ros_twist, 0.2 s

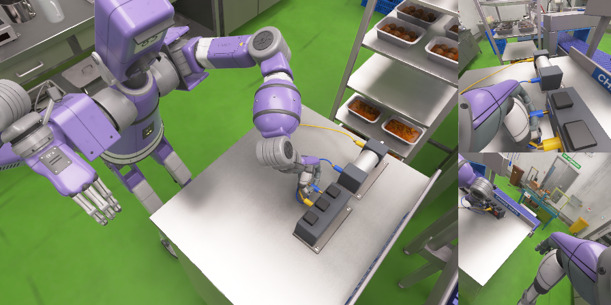R 300 -294 1312, 0 0 -100, 100 0 0, 96, tips 15 -12 123, 21 106 124, 4 106 125, -13 107 122. L 607 110 1079, 44 -14 -89, 3 -98 17, 2, tips 17 -34 107, 18 -56 109, 7 -45 63, -10 -43 55. Base. Camera 703 -350 1847, -38 44 -81, 79 62 -3

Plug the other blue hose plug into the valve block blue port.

right_twist: {linear: {x: 0.000, y: 0.000, z: 0.000}, angular: {x: 0.00, y: 0.00, z: 0.00}}
right_gripper: {position: 0.096}
right_thumb: {thumb_x: 0.000, thumb_y: 0.000, thumb_z: 0.000}
right_index: {index_x: 0.000, index_y: 0.000, index_z: 0.000}
right_middle: {middle_x: 0.000, middle_y: 0.000, middle_z: 0.000}
right_ring: {ring_x: 0.000, ring_y: 0.000, ring_z: 0.000}
left_twist: {linear: {x: -0.031, y: 0.003, z: 0.000}, angular: {x: 0.00, y: 0.00, z: 0.00}}
left_gripper: {position: 0.000}
left_thumb: {thumb_x: -0.002, thumb_y: 0.016, thumb_z: 0.007}
left_index: {index_x: -0.004, index_y: -0.017, index_z: 0.009}
left_middle: {middle_x: 0.000, middle_y: 0.000, middle_z: 0.000}
left_ring: {ring_x: 0.000, ring_y: 0.000, ring_z: 0.000}
cmd_vel: {linear: {x: 0.000, y: 0.000}, angular: {z: 0.00}}
